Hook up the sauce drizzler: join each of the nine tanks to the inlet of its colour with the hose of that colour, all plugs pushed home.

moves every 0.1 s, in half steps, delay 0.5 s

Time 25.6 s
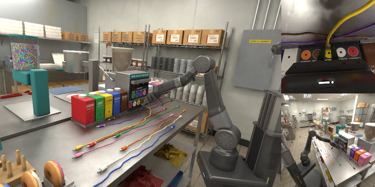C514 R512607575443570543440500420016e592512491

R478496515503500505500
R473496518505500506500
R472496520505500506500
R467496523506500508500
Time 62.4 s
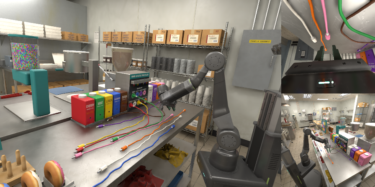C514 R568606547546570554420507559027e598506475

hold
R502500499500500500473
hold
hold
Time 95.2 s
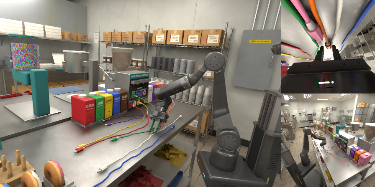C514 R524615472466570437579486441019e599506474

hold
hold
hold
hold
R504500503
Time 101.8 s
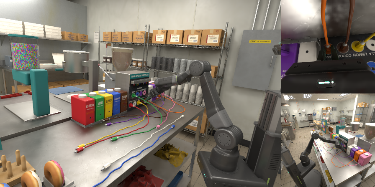C514 R520606602444572541440499420016e592519507

hold
hold
hold
R498498501500500500511
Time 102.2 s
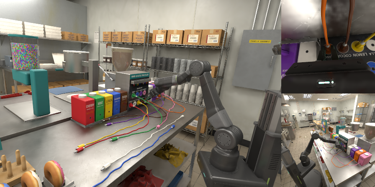C514 R520605602445572541440500420016e592519506

hold
hold
R500500500
hold
hold
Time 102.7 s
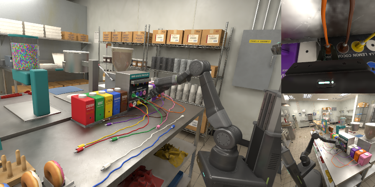C514 R520605602445572542440500420016e592518506

R507490492
R517478485
R525466470501494502500
R526460449501486502500
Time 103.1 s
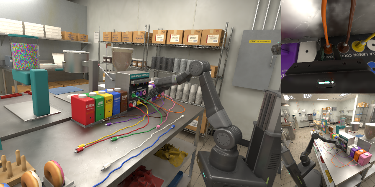C514 R520606602445572541440500420027e592518506

R523462429500476500500
R516468410500464500500
R511470401500456500500
R509472395500452500500
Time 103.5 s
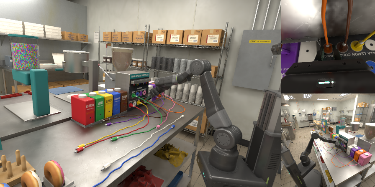C514 R521604601445572542440500420027e594517504

R508476394500450500500
R510482395498450501500
R510490395498452501500
R510500393500452500500
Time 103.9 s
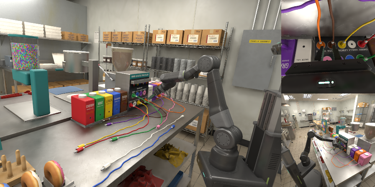C514 R526595583436572529459500409027e605509493

R510508393500452500500
R510512395498452501500
R510516393497450499500
R511518392499450498500
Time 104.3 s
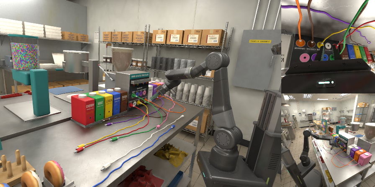C514 R528591563430571507490500400027e610506487

R512518394500452500500
R512518394498452501500
R510518395498452501500
R511516396500452500500
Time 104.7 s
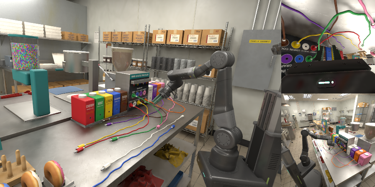C514 R530592541432571482525501403027e613504481

R511514405500456500500
R510512421500464500500
R507508445499476498500
R504502476497488499500
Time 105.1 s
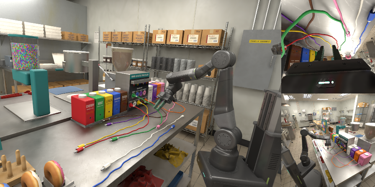C514 R533597514445571456562500422027e612503477

hold
R501500502500500500500
hold
R500512496503500505500
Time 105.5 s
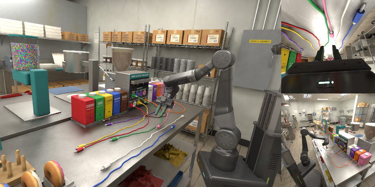C514 R535600497459571443581501442027e611503475

R500532491508498512500
R501548488510496515500
R499554489510496515500
R499550494507496510500
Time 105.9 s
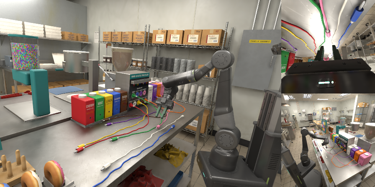C514 R535600494462571440584500447027e610503475

R500538496
R500522496
R501508497
hold
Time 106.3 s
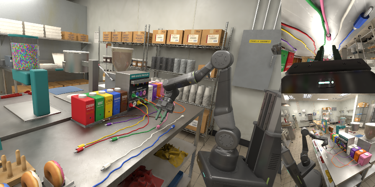C514 R535608492457570443585510449027e608504476

hold
R502500499500500500472
hold
hold
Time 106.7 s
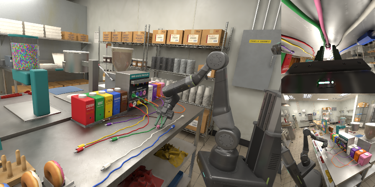C514 R535616491456570444586514450027e605505479

hold
hold
hold
hold
hold
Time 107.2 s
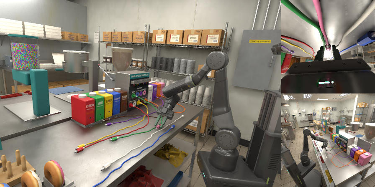C514 R535615492456570444585514450017e605505479

R500472500500502500500
R500442504500504500500
R500416518500512500500
R497404535499522498500
R495408554498534496500
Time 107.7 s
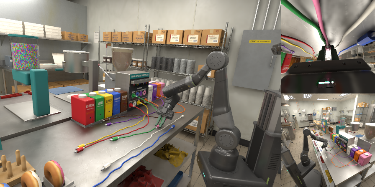C514 R535615492456570444585514450016e605505479

R493422568496544497500
R494444579497548499500
R496464582497550499500
R494482583496550497500
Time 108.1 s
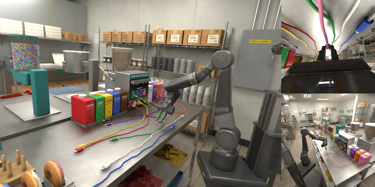C514 R535601495452570447582514444016e616502471

R493492586496550497500
R492494589497550499500
R495494589497552499500
R496496591497552499500
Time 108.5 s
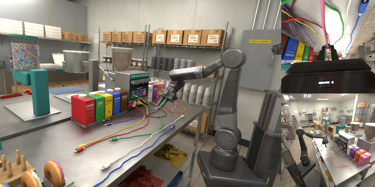C514 R533587508440570461563511423016e622501468

R495496594497550499500
R494494597497550499500
R495494598497552499500
R495494603498552501500
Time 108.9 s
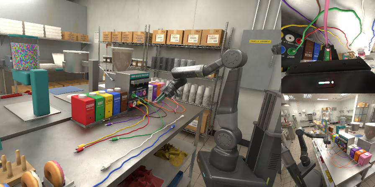C514 R532584528431570484529507405016e622501469

R495494607498550501500
R493496613498546501500
R492498611498542501500
R488510593499532503500
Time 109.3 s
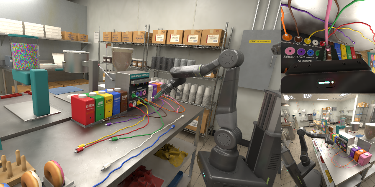C514 R531583549430571509491504401016e619501473

R483522569501520502500
R481530543500510500500
R481528520
R489516505
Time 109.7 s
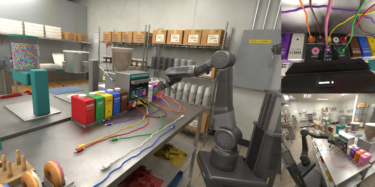C514 R530582573437571533455501411016e612504481

R497504499
hold
hold
R494492505499500498500
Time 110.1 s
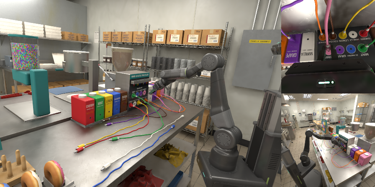C514 R526587589443571542440500420016e603508491

R484488512497498495500
R480490514497498495500
R480492514498498496500
R478492515
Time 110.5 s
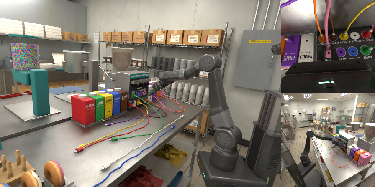C514 R525589590443571542440500420016e602509492

R478496515501500502500
R477498516503500505500
R474498520
R472496520505502506500
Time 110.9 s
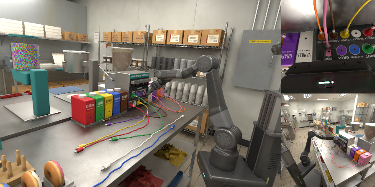C514 R521587593445573541441500419016e599511495

R472498520
R470498521
R472498520
R479498517508500507500
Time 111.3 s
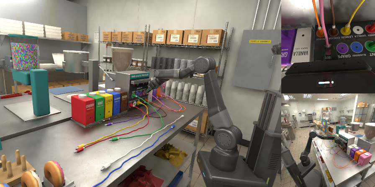C514 R517587596445573540441500419016e596513498

R487498511505500506500
R494498505504500503500
R500498500503500501500
R499498498
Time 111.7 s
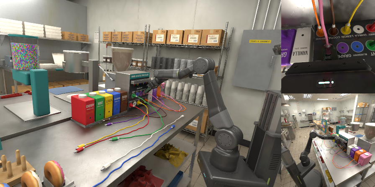C514 R516587597446574539441499419016e594515499

hold
hold
R500498500501500502511
hold
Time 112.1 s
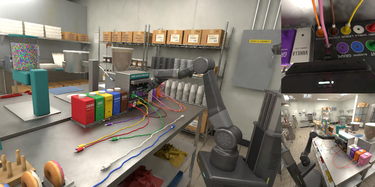C514 R516587597446574540441500419016e595514499

hold
hold
hold
hold
R507490492
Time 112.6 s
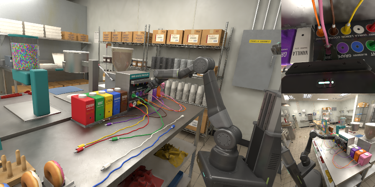C514 R516587597446574540441500420016e595514498

R517478485
R532472475500504500500
R544474467500514500500
R553486458500526500500
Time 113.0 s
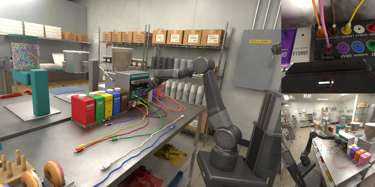C514 R516587597445574540441500420027e595514498

R559502453500538500500
R564512453502544499500
R564518453503546501500
R563520451501548502500
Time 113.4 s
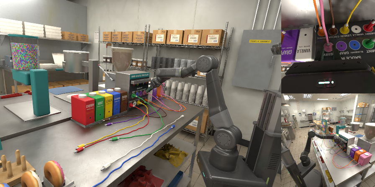C514 R521583593447574542438500421027e599511495

R562520449501548502500
R563518451503548501500
R566518452502550499500
R566518452500550500500
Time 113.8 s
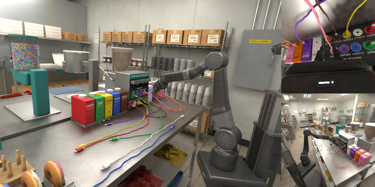C514 R536584582463573558416500446027e608505481

R566520452501548502500
R565520450503548501500
R565520450502548499500
R565520450500548500500
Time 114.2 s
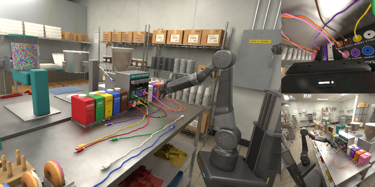C514 R548588573483572567403500475027e612503475

R564520449500548500500
R564520449500548500500
R562520449500548500500
R558520454500544500500
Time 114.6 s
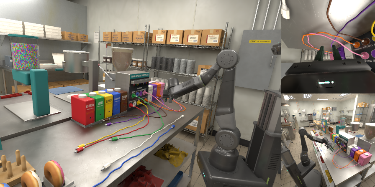C514 R563593562508571570401500512027e615502471

R549516460499538498500
R533512472499526498500
R513506487
hold
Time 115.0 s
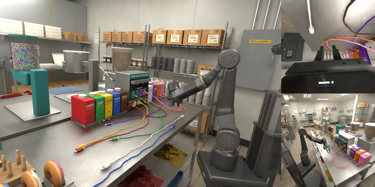C514 R577597551532571563411500546027e615501469

hold
hold
hold
hold
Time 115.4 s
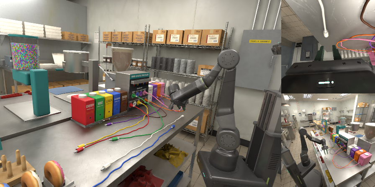C514 R586601544547570554425500566027e614502469

R500500500
hold
R500500500
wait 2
R504522500497502504500
R506544499496502504500
R507552501496502502500
R506552499496502502500
R504542500
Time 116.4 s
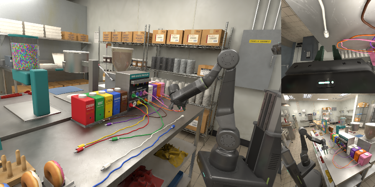C514 R586601544547570553425500566027e614502469

R503530501
hold
hold
R499500498
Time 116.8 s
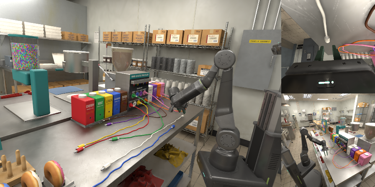C514 R587608544546573551426500567027e610503472

R499500498501500502473
hold
hold
hold
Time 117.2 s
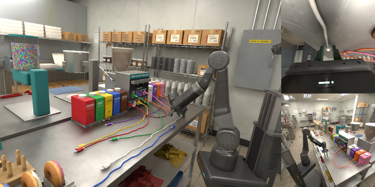C514 R588615544546573550426501567027e605504475

hold
R502500499
hold
hold
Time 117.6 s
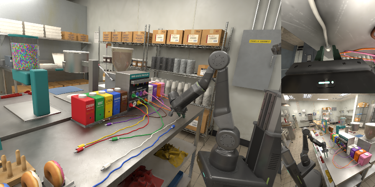C514 R587616544545574550426500567027e606504475

R500472500500498500500
R497440504500496500500
R492416515500488500500
R484406526500476500500
R475410539502466499500
R470424548504458498500
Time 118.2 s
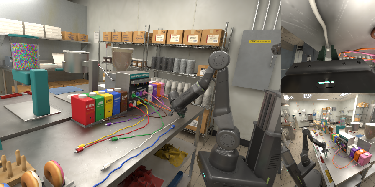C514 R587616544545573550426500567016e606504475

R465446555502452499500
R463468556502450499500
R461484557502450499500
R459494558503450501500
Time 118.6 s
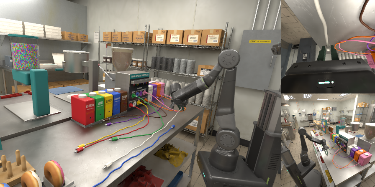C514 R585599548540574554419500559016e617501468

R459500558503450501500
R459502558502450499500
R458502559500450500500
R458504559501450502500
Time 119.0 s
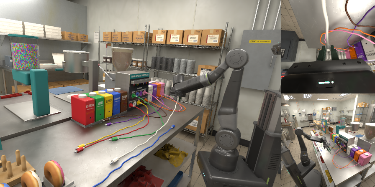C514 R578587559519573566404500528016e623500465

R460506560503452501500
R461510557502456499500
R461518557500458500500
R461524557501458502500
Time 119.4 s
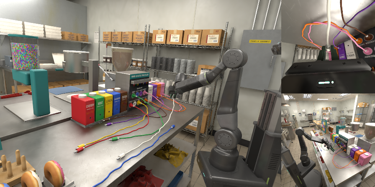C514 R569586573494572569400501490016e622501469

R457528561503458501500
R450536567502456499500
R450544567500460500500
R454550556501472502500
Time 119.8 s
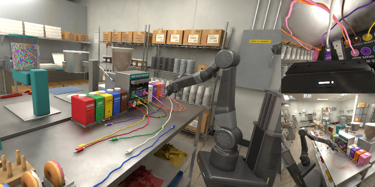C514 R560588586469572562410500456016e616503478

R462548541501484502500
R471540523
R483528511502498499500
R493512504
